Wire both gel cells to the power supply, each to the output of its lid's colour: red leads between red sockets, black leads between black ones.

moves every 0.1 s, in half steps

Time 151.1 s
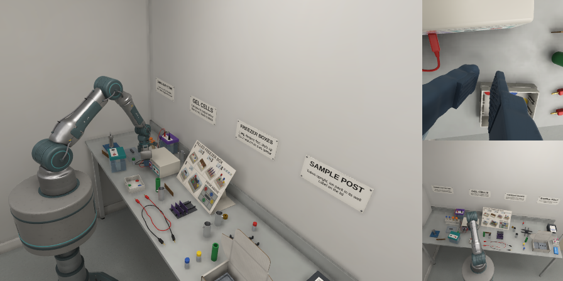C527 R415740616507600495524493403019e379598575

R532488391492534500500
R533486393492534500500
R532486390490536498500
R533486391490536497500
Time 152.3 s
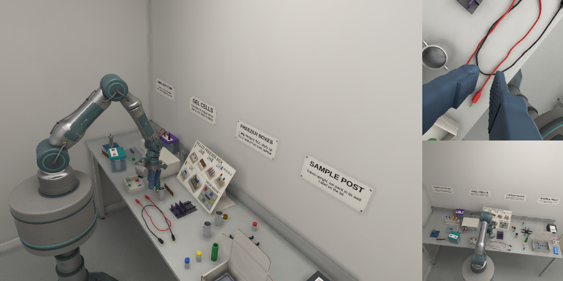C527 R436733548498596472448475419019e396587544

R532488393484534495500
R536490396484532494500
R539496400484532492500
R546504405485532491500
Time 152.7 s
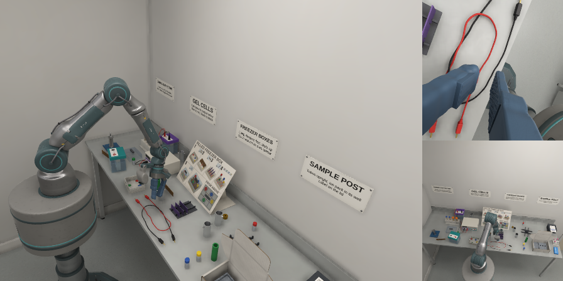C527 R444732526494593463428470437019e402588534

R556512410488530490503
R565522415490526487500
R569528420490524484505
R571530421491522483500
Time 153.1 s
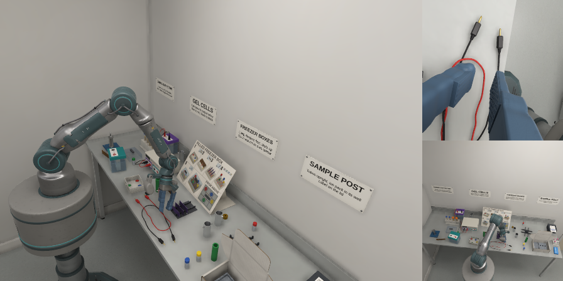C527 R456736510493591459416473453024e411595525

R570530424493518483500
R563536433493514484500
R550542446495512485500
R533546463497508489500
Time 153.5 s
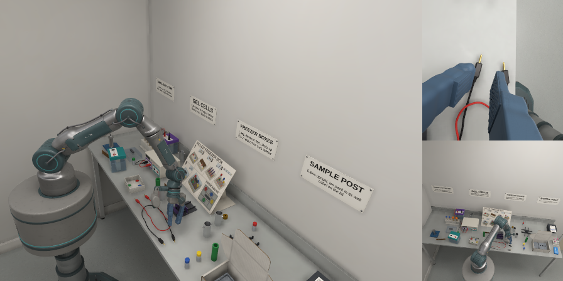C527 R469746494498590456408481466024e420605518

R519544480
R508536493
R503524499499500497500
R499510502
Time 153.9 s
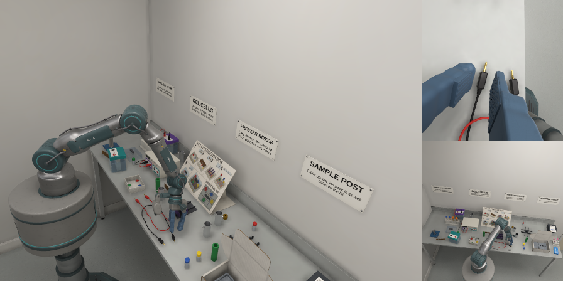C527 R471753492499589455408482466024e424612517

hold
hold
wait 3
R497498503
R496498505
